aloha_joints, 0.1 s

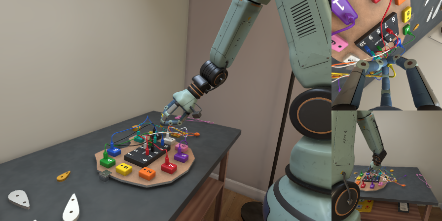R joints 17 5 138 97 34 -138, 416 1 905, 56 36 -74, 63 40 67, 2, tips 0 -6 143, 11 1 144, -10 2 144. Torso joints 189. Base. Camera 34 569 1143, 53 -80 -27, -83 -56 3
[0.296, 0.092, 2.408, 1.700, 0.587, -2.401, 0.02, 0.000, -0.006, 0.143, 0.011, 0.001, 0.144, -0.010, 0.002, 0.144, 0.189, 0.000, 0.000, 0.000]

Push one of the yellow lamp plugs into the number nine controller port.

[0.283, 0.184, 2.377, 1.710, 0.604, -2.578, 0.16, 0.000, 0.013, 0.130, -0.020, -0.012, 0.120, 0.020, -0.011, 0.121, 0.189, 0.000, 0.000, 0.000]
